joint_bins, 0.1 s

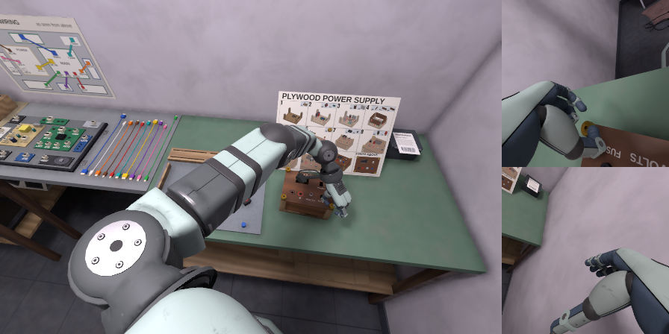R joints 166 -1 -85 100 -79 -37 -11, 332 -454 549, 0 0 -100, 100 0 0, 81, tips 13 -10 103, 18 89 104, 3 90 105, -11 90 102. L joints 87 4 -5 42 -58 -40 -64, 544 110 86, 0 -1 -100, 19 98 -1, 15, tips 14 -20 91, 14 -59 92, 5 -37 62, -8 -34 55. Torso joints 837. Base. Head 43 52. Camera 109 51 763, 45 42 -79, 69 -73 0

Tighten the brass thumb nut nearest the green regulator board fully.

128 128 128 128 128 128 128 255 128 128 128 128 128 128 128 128 128 128 128 128 130 128 127 131 127 129 128 47 128 128 128 128 128 128 128 128 128 128 128 128 128 128 128 128 128 128
